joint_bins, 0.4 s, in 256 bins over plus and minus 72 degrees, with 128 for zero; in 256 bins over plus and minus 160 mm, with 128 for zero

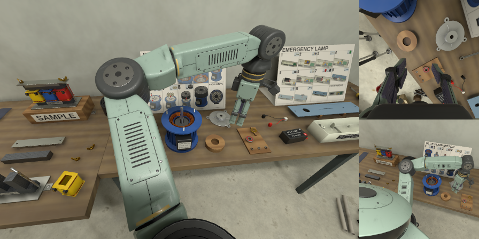R joints -42 112 78 100 66 97 41, 690 -99 151, 0 0 -100, 98 -22 0, 60. Torso joints 599. Base. Camera 237 18 514, 71 16 -68, 22 -98 0

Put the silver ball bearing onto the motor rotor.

148 123 142 123 136 118 112 128 128 128 128 128
